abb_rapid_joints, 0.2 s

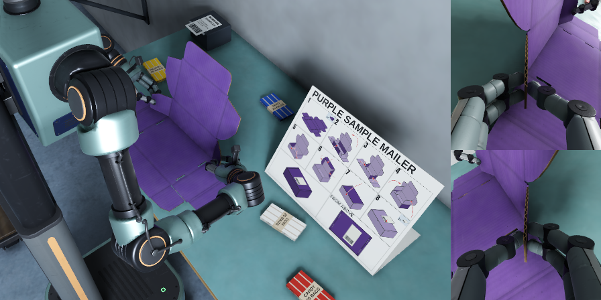R joints -16 25 97 84 -68 18, 381 -180 46, 24 82 -53, 87 -42 -25, 1, tips 0 -9 144, 12 9 145, -12 8 145. L joints -16 21 98 80 -69 20, 382 159 46, 24 -82 -53, -87 -42 25, 0, tips 0 9 144, 12 -9 145, -12 -8 145. Torso joints 851. Base. Camera -157 -872 1150, 40 50 -77, 77 -63 0
T_ROB_R: MoveAbsJ [-16.3,25.0,96.6,84.1,-68.4,18.4], vmax, fine, tool0;
T_ROB_R: g_MoveTo 0.7;
T_ROB_R: Set_thumb [0.0,-9.0,144.0];
T_ROB_R: Set_index [11.5,9.3,145.1];
T_ROB_R: Set_middle [-11.5,8.2,145.0];
T_ROB_L: MoveAbsJ [-15.8,21.4,97.6,80.0,-69.3,19.6], vmax, fine, tool0;
T_ROB_L: g_MoveTo 0.3;
T_ROB_L: Set_thumb [0.0,9.1,143.6];
T_ROB_L: Set_index [11.5,-8.7,144.8];
T_ROB_L: Set_middle [-11.5,-8.0,144.7];
Set_torso [851.3];
Set_base [0.0,0.0,0.0];

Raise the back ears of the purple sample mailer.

T_ROB_R: MoveAbsJ [-16.1,24.8,96.4,83.9,-68.5,18.0], vmax, fine, tool0;
T_ROB_R: g_MoveTo 6.5;
T_ROB_R: Set_thumb [0.0,-12.9,144.5];
T_ROB_R: Set_index [11.5,11.7,145.1];
T_ROB_R: Set_middle [-11.5,11.6,144.9];
T_ROB_L: MoveAbsJ [-15.8,21.2,97.6,79.9,-69.4,19.4], vmax, fine, tool0;
T_ROB_L: g_MoveTo 7.0;
T_ROB_L: Set_thumb [0.0,14.0,144.0];
T_ROB_L: Set_index [11.5,-11.7,144.8];
T_ROB_L: Set_middle [-11.5,-11.0,144.8];
Set_base [-0.1,0.0,0.0];
